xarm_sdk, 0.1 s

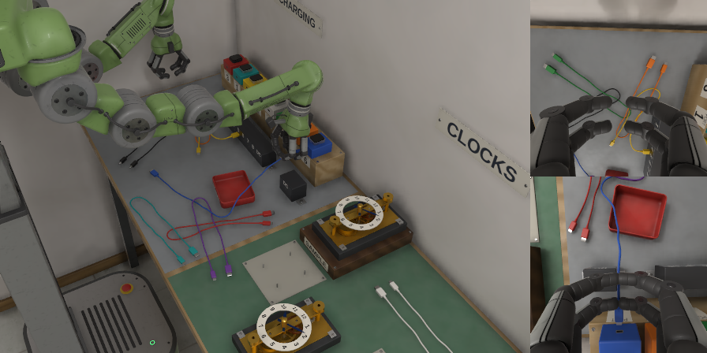R 615 -180 911, -23 2 -97, 0 100 2, 0, tips 18 -4 131, 18 5 131, -18 7 130, -18 -8 130. L 479 314 950, 0 0 -100, 100 0 0, 16, tips 18 16 131, 18 -16 131, -18 -16 131, -18 16 131. Base. Camera -36 -1227 1966, 36 64 -68, 87 -49 -1
right.set_servo_cartesian([615.4, -180.3, 911.2, 179.0, -13.1, -179.8])
right.set_gripper_position(0)
right.move_thumb(18.4, -3.8, 130.6)
right.move_index(18.4, 5.1, 130.7)
right.move_middle(-18.4, 6.9, 129.9)
right.move_ring(-18.4, -7.6, 129.9)
left.set_servo_cartesian([479.1, 313.6, 950.2, 179.9, -0.3, 89.9])
left.set_gripper_position(108)
left.move_thumb(18.4, 16.1, 130.7)
left.move_index(18.4, -16.0, 130.8)
left.move_middle(-18.4, -16.2, 130.7)
left.move_ring(-18.4, 16.0, 130.7)
base.move(0.0, 0.0, 0.0)

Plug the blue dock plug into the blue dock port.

right.set_servo_cartesian([619.6, -179.9, 911.0, 179.4, -10.0, -179.4])
right.move_thumb(18.4, 19.1, 108.6)
right.move_index(18.4, -29.0, 96.8)
right.move_middle(-18.4, -25.1, 98.9)
right.move_ring(-18.4, 24.4, 98.9)
left.set_servo_cartesian([479.3, 313.6, 950.1, 179.9, -0.2, 89.9])
left.set_gripper_position(107)
left.move_thumb(18.4, 16.4, 131.1)
left.move_index(18.4, -16.1, 130.7)
left.move_middle(-18.4, -16.4, 130.5)
left.move_ring(-18.4, 15.7, 131.0)
base.move(-0.1, 0.0, 0.0)
